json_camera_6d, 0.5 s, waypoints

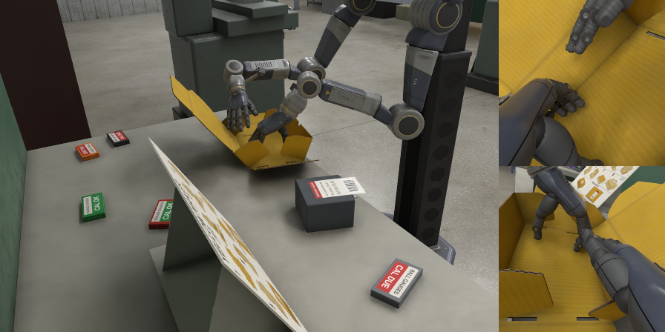R 11 -125 1429, 37 92 13, -20 21 -96, 28, tips 55 104 74, 26 140 101, 4 153 102, -18 145 98, -40 123 85. L 65 -48 1309, 5 89 46, 100 -5 -1, 75, tips 14 -1 124, 21 -90 125, 4 -91 125, -13 -92 122, -28 -92 108. Base. Camera 1380, -6 -89 -46
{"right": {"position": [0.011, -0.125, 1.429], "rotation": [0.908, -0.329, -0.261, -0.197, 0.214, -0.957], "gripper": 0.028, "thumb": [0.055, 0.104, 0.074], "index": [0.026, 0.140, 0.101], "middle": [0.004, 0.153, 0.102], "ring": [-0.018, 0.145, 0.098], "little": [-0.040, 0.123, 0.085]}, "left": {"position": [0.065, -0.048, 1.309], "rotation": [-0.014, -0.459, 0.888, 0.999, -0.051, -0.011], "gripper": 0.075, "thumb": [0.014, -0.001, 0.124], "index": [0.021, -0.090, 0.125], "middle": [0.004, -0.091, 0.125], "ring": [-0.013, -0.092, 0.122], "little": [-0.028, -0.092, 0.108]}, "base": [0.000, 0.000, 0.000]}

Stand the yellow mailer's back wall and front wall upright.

{"right": {"position": [0.017, -0.120, 1.430], "rotation": [0.907, -0.327, -0.266, -0.202, 0.218, -0.955], "gripper": 0.028, "thumb": [0.055, 0.104, 0.074], "index": [0.027, 0.143, 0.098], "middle": [0.004, 0.152, 0.103], "ring": [-0.018, 0.145, 0.098], "little": [-0.040, 0.123, 0.086]}, "left": {"position": [0.070, -0.031, 1.317], "rotation": [-0.010, -0.458, 0.889, 0.999, -0.045, -0.012], "gripper": 0.060, "thumb": [0.017, -0.008, 0.125], "index": [0.021, -0.091, 0.126], "middle": [0.003, -0.091, 0.126], "ring": [-0.013, -0.091, 0.122], "little": [-0.028, -0.092, 0.108]}, "base": [0.000, 0.000, 0.000]}
